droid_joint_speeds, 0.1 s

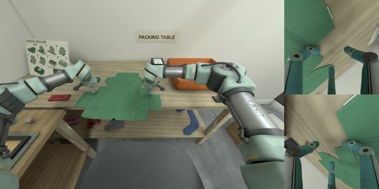R joints 96 17 -102 88 -145 89 119, 655 -57 35, 57 -6 -82, -31 91 -28, 71, tips 0 -45 147, 35 19 146, -39 23 147. L joints 88 48 -88 88 -151 88 102, 673 361 37, 55 22 -81, 5 95 30, 72, tips 0 45 147, 36 -21 146, -39 -22 147. Torso joints 195. Base. Head 0 42. Camera 110 1 457, 74 0 -67, 0 -100 0

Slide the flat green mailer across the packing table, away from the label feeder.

[0.01, -0.01, 0.01, -0.03, 0.06, 0.02, -0.05, 0.47, 0.000, 0.000, 0.000, 0.010, 0.009, -0.004, 0.000, 0.000, 0.000, 0.00, 0.07, 0.01, 0.12, 0.03, 0.09, 0.02, 0.46, 0.000, 0.000, 0.000, 0.008, -0.012, 0.004, 0.000, 0.000, 0.000, 0.000, 0.000, 0.000, 0.00, 0.00, 0.00]
